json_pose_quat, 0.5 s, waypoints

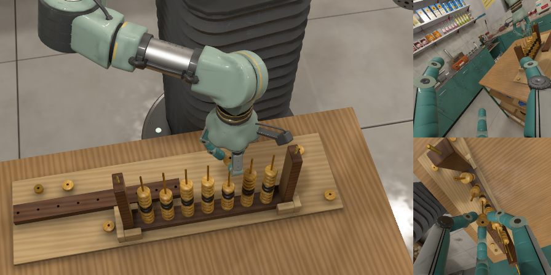R 525 -180 1048, 0 0 -100, 37 -93 0, 21, tips 0 -18 146, 16 9 146, -16 9 146. L 463 328 1140, 67 -74 -7, -74 -67 -4, 142, tips 0 82 147, 71 -41 147, -71 -41 147. Camera 1042 -401 2013, -50 17 -85, 31 95 0
{"right": {"position": [0.525, -0.180, 1.048], "rotation": [0.000, -0.982, -0.191, 0.001], "gripper": 0.021, "thumb": [0.000, -0.018, 0.146], "index": [0.016, 0.009, 0.146], "middle": [-0.016, 0.009, 0.146]}, "left": {"position": [0.463, 0.328, 1.140], "rotation": [0.263, 0.664, -0.307, 0.629], "gripper": 0.142, "thumb": [0.000, 0.082, 0.147], "index": [0.071, -0.041, 0.147], "middle": [-0.071, -0.041, 0.147]}}

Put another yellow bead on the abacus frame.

{"right": {"position": [0.525, -0.179, 1.019], "rotation": [0.000, -0.982, -0.191, 0.000], "gripper": 0.006, "thumb": [0.000, -0.014, 0.145], "index": [0.011, 0.006, 0.143], "middle": [-0.011, 0.006, 0.143]}}
